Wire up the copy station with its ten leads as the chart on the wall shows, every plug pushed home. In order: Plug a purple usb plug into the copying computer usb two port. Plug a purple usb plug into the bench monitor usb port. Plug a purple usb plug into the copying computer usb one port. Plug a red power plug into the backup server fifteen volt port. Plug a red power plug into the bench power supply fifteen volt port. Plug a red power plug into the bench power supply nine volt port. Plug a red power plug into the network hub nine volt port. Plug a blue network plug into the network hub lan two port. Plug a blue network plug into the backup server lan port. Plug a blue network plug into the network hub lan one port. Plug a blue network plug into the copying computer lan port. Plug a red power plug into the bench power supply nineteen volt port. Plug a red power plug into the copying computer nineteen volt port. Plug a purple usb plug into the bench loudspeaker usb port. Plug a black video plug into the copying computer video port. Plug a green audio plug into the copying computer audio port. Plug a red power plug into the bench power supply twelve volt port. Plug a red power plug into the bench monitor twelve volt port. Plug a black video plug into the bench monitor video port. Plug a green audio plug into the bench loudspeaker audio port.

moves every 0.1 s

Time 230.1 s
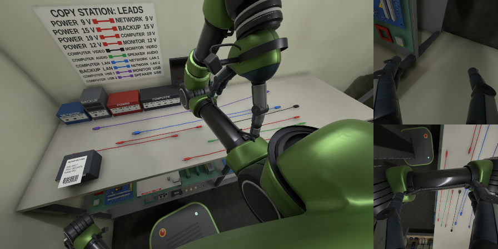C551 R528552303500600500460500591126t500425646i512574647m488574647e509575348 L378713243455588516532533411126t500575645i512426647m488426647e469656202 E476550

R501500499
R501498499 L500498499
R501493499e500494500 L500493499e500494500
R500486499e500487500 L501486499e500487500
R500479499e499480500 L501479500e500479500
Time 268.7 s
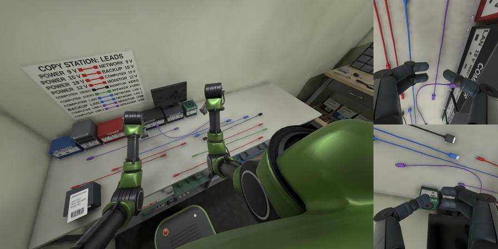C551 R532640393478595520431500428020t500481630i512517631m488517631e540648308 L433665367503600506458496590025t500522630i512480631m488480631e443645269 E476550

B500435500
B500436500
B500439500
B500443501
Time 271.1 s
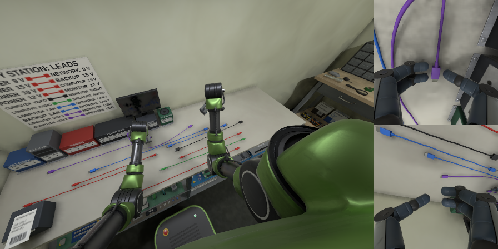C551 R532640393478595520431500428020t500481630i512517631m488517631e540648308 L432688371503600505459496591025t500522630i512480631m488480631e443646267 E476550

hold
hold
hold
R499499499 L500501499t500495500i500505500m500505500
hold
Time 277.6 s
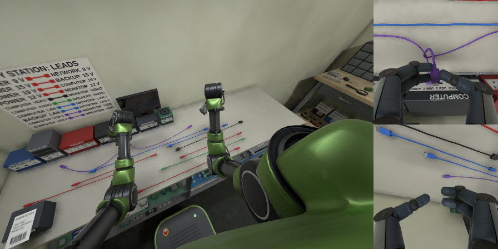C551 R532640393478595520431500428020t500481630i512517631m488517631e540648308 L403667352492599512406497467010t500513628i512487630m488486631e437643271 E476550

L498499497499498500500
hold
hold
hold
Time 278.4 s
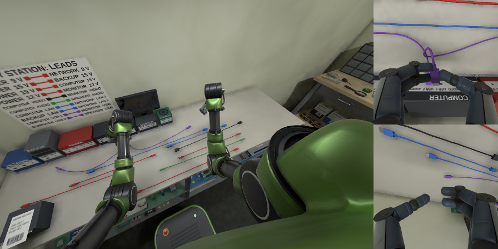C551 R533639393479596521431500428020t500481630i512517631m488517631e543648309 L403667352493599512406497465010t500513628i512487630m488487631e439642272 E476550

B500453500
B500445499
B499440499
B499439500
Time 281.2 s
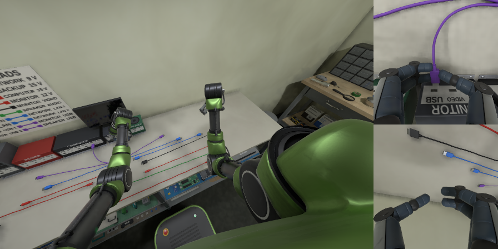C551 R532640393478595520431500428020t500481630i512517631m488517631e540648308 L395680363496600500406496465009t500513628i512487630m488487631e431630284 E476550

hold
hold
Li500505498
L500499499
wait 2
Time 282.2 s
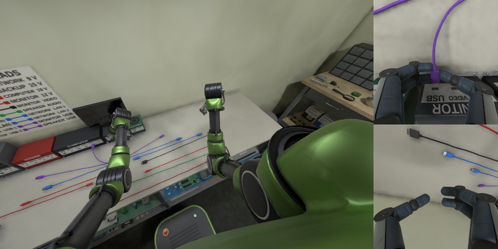C551 R532640393478595520431500428020t500481630i512517631m488517631e540648308 L394681365498600504405499470010t500513628i512487630m488487631e431631284 E476550

L498498505504506499500
L498499505
L497500504
L497500504
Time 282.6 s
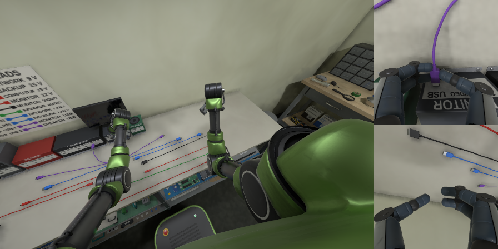C551 R532640393478595520431500428020t500481630i512517631m488517631e540648308 L393681367499600507403501474010t500513628i512487630m488487631e430631283 E476550

L497499504
L497498504
Lt500494497m500507497
Lt500493496i500506497m500507496
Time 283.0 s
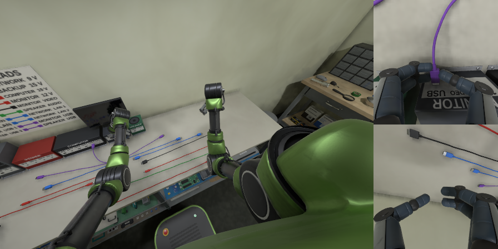C551 R532640393478595520431500428020t500481630i512517631m488517631e540648308 L393681368499600507403501475010t500513628i512487630m488487631e430630285 E476550

Lt500492496i500507497m500508496
hold
hold
L498498503t500489493i500510495m500511494
L497498505t500488492i500511494m500512493
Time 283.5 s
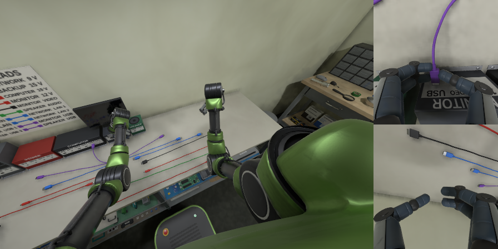C551 R532640393478595520431500428020t500481630i512517631m488517631e540648308 L393681368499600507403501475009t500512628i512487630m488486631e430630285 E476550

L496498507
L496498509501500500500
L495498510
L495498511
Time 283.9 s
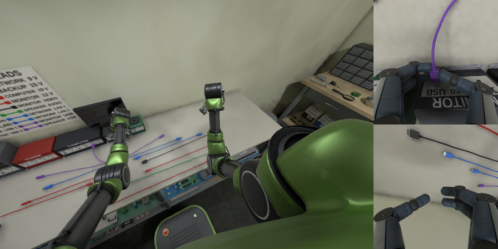C551 R532640394478595520431500428020t500481630i512517631m488517631e540648309 L392681370499600507403501475008t500512627i512487630m488487631e429628287 E476550

L496498508
hold
L498497503
L499498500
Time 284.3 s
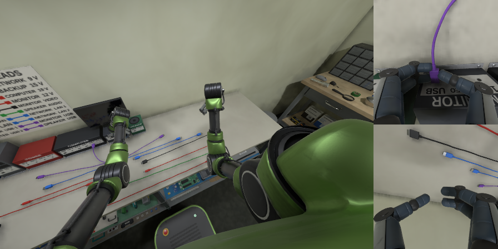C551 R532640394478595520431500428020t500481630i512517631m488517631e539648310 L392682371499600507403501475008t500512627i512487630m488487630e429628288 E476550

L500498499
hold
hold
hold
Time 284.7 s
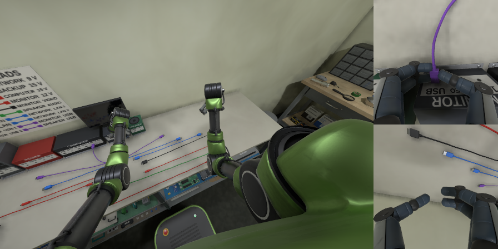C551 R532640393478595520431500428020t500481630i512517631m488517631e540648308 L392681369499600507403501475008t500512627i512487630m488487630e430629285 E476550

hold
hold
R488502503500497499500t500498500i500503500m500503500 Lt500490494i500509495m500511494
R475506508499494498500 L500498500t500496498i500504498m500505497
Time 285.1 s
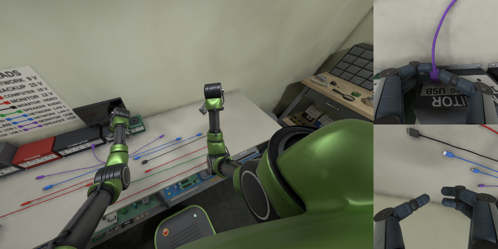C551 R530640394478596520432500427021t500480630i512518631m488518631e540648308 L392681369499600507403501475008t500512627i512487630m488487631e429629285 E476550

R457510512498491497500t500498500 L500498499t500504501i500498500m500498499
R445513514498488496500 Lt500506503i500495501m500496500
R436515513498487496500 Lt500507503m500496500
R431516510498485495500 L500498498i500496500m500496500
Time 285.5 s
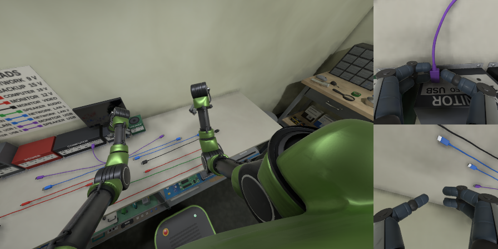C551 R516644398480597515440500420024t500479630i512520631m488520631e533645310 L392681369499600507403501475017t500517629i512483631m488483630e430629285 E476550

R428517507499485495500 L500492498t500502500i500497500m500499500
R426517503499484495500 L501484497i500499500
R426517498499485496500 L503472493501500501500
R426517494499485496500 L505462488502501501500i500501500
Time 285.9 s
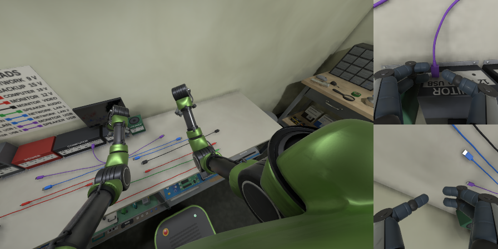C551 R490651399484598509457502410025t500479630i512520631m488520631e524642312 L393676368498600508403500475020t500519629i512481631m488482630e430629285 E476550

R427517490499484496500 L509453478504501502500
R427517487499484495500 L511446469505502501500
R428516483500484495500 L509445459507507499500
R429517479500484495500 L502446452509515496500
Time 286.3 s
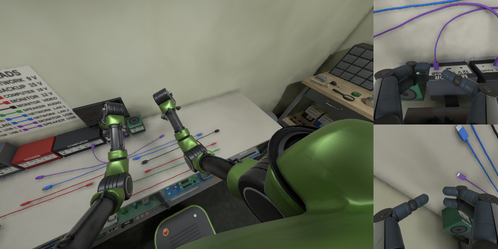C551 R466657396489599506474502404025t500479630i512520631m488520631e514639311 L396659359498599515402501479020t500519629i512482630m488482630e432636278 E476550

R431517476500485496500 L494452448509523496500
R433517473500485496500 L487457448510529497500
R440515473501486496500 L485464453509529500500
R448513474501487497500 L485469461508526502500
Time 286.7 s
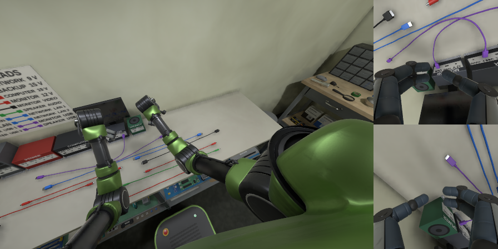C551 R445662388493600504490503401025t500479630i512520631m488520631e504636309 L392645344507597525401505509020t500519629i512482630m488482630e429644267 E476550

R461510478500490497500 L489476470506521504500
R471507483500493498500 L492482478505516504500
R484504489500496499500 L496489487
hold
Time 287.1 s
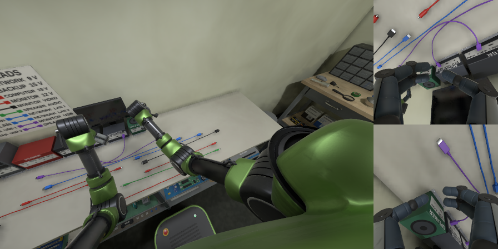C551 R436665383496600504498504400025t500479630i512520631m488520631e499634306 L389640337508596528403500526020t500519629i512482630m488482630e427647261 E476550

hold
R500499499 L501499499
hold
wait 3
R503499500 L503499500
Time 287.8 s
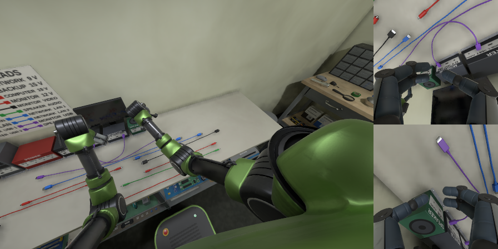C551 R435665382495600504498504400025t500479630i512520631m488520631e499634306 L389640337508596528403500526020t500519629i512482630m488482630e427647260 E476550

hold
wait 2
L501499499
hold
hold
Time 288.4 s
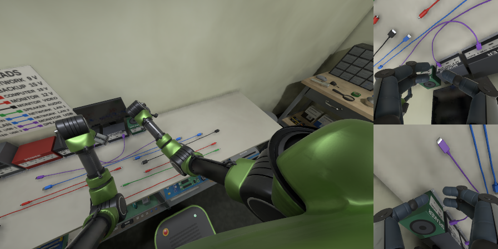C551 R436665383495600504498504400025t500479630i512520631m488520631e499634306 L390640337508596528403500526020t500519629i512482630m488482630e427647261 E476550

B500502500
B500507500
B499515500
B498524500
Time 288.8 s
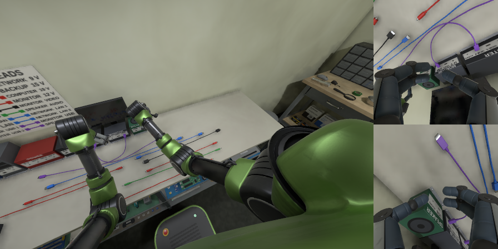C551 R435665382495600504498503400025t500479630i512520631m488520631e499634306 L389640337508596528403500526020t500519629i512482630m488482630e427647260 E476550

B498532500
R498499497 B497540500
B497546500
B496552500
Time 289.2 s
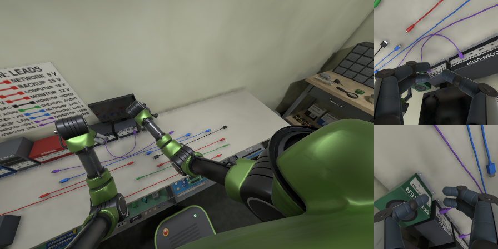C551 R436665383495600504498504400025t500479630i512520631m488520631e501634307 L389640337508596528403500526020t500519629i512482630m488482630e429647262 E476550

B496557500
B496562500
B496565500
B495568500
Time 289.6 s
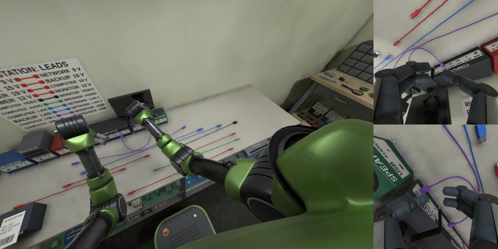C551 R436665383495600504498504400025t500479630i512520631m488520631e499634306 L389640337508596528403500526020t500519629i512482630m488482630e427647260 E476550

B495569500
B495570500
B495569500
B495568500
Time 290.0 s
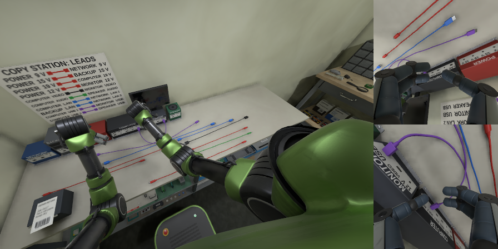C551 R436665383495600504498504400025t500479630i512520631m488520631e502634308 L390640337508596529403500526020t500519629i512482630m488482630e430647262 E476550

B496565501
B496562501
B496557500
B497552500
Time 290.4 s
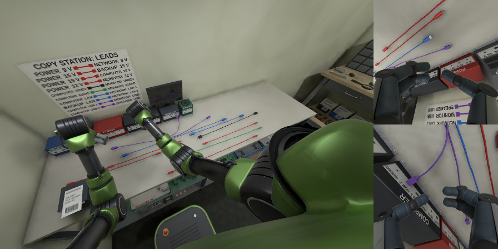C551 R436665383496600504498504400025t500479630i512520631m488520631e502634308 L390640337508595529403501526020t500519629i512482630m488482630e430647262 E476550

B497546500
B497539500
B498531500
B499524500
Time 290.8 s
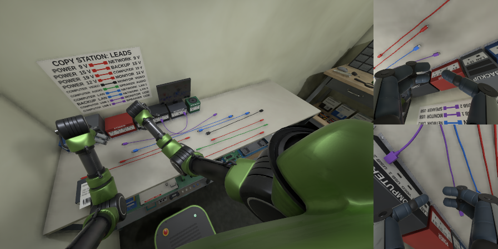C551 R436665383496600504498504400025t500479630i512520631m488520631e501634307 L390640338508595529403500526020t500519629i512482630m488482630e429647262 E476550

B499516500
hold
B500501508
B500500524
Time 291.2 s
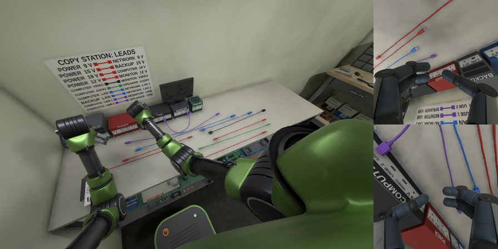C551 R436665383495600504498504400025t500479630i512520631m488520631e500634306 L390640337508596528403500526020t500519629i512482630m488482630e427647261 E476550

B500500542
B500500555
B500500560
B500500557
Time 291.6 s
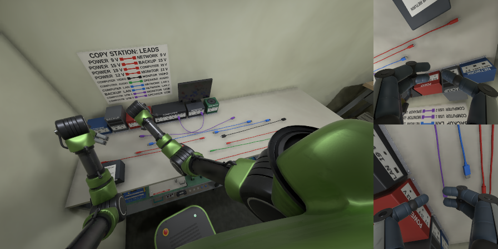C551 R436665383495600504498504400025t500479630i512520631m488520631e499634306 L390640337508596528403500526020t500519629i512482630m488482630e427647260 E476550

B500500547
B500500530
hold
hold
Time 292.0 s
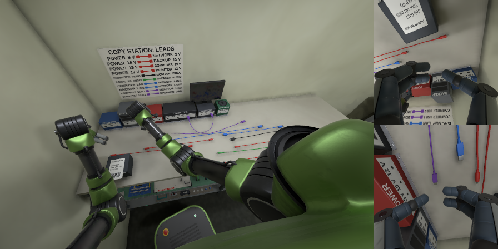C551 R436665383496600504498504400025t500479630i512520631m488520631e499634306 L390640337508595529403500526020t500519629i512482630m488482630e427647261 E476550

hold
hold
hold
R502510500
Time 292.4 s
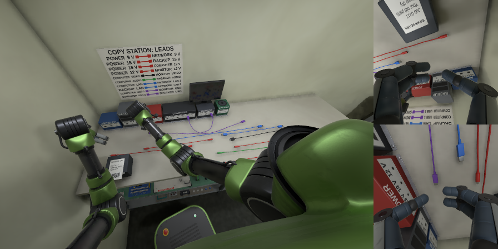C551 R436665383495600504498504400025t500479630i512520631m488520631e499634306 L390640337508596528403500526020t500519629i512482630m488482630e427647260 E476550

R504522502500499500500
R506536504
R506544504
R505546502501499501500
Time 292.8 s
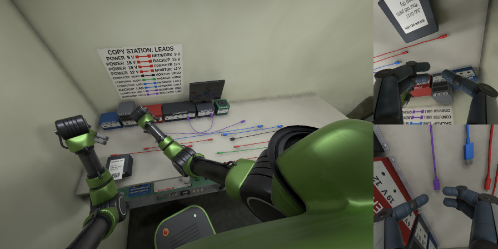C551 R437676384496600503499503400025t500479630i512520631m488520631e501636305 L390640337508596528403500526020t500519629i512482630m488482630e427647260 E476550

R504543500
R503534499
R502525499
R501516500500500500500
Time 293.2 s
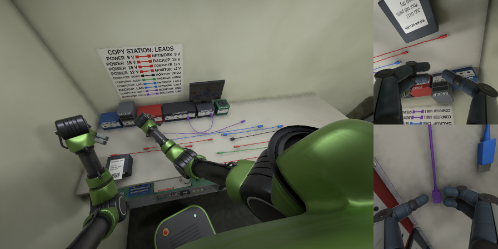C551 R437687384495600504500504400025t500479630i512520631m488520631e503638304 L390640337508596528403500526020t500519629i512482630m488482630e427647261 E476550

R501509500
R501504500
hold
hold
R500501499t500504500i500496500m500496500
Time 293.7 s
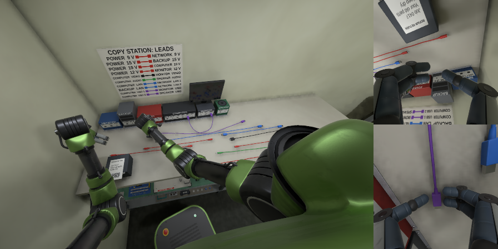C551 R437689384495600504500504400024t500479629i512520630m488520631e503638304 L390640337508596529403500526020t500519629i512482630m488482630e427647261 E476550

R499501499t500505500m500495500
Ri500496500m500495500
Rt500504501i500496501m500495500
Rt500504501i500496501m500495500
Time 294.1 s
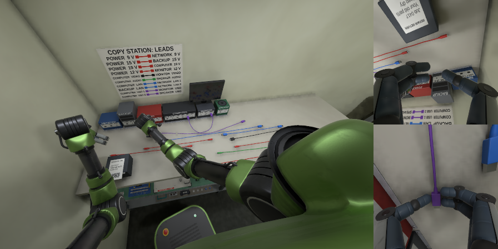C551 R437689384495600504500504400016t500484629i512516630m488516631e502637304 L390640337508596528403500526020t500519629i512482630m488482630e427647261 E476550

Rt500504501i500496501m500495500
Rt500501500i500499500m500499500
Rt500502498i500499499m500498498
Rt500504497i500497498m500497497
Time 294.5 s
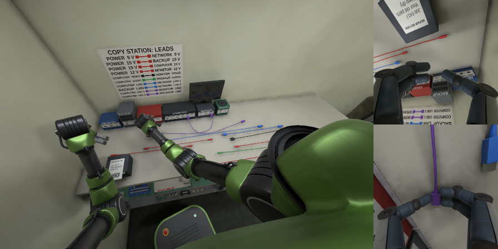C551 R437689384495600504500504400012t500485630i512514631m488514631e502637304 L390640337508596529403500526020t500519629i512482630m488482630e427647261 E476550

Rt500506497m500496497
Rt500505497
hold
R501501499i500496499
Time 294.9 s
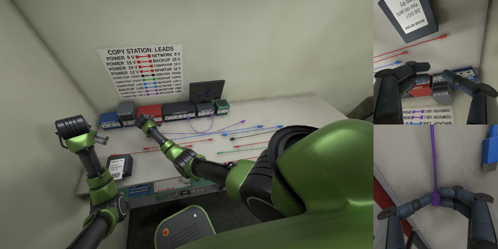C551 R437689384495600504500504400011t500486628i512514630m488514630e502637304 L390640337508596528403500526020t500519629i512482630m488482630e427647261 E476550

hold
hold
R501494500
R502486501500500501500
R505474504501499504500
